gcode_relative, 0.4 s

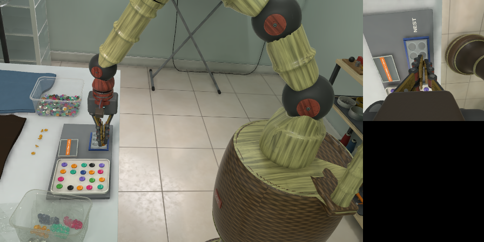R 550 -270 782, 0 0 -100, -100 9 0, 1. Base. Camera 559 649 1527, -24 -79 -57, -97 19 14

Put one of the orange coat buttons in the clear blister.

G91 G1 X7.9 Y23.7 Z17.9 A0.1 B0.0 C-1.3 S14.0
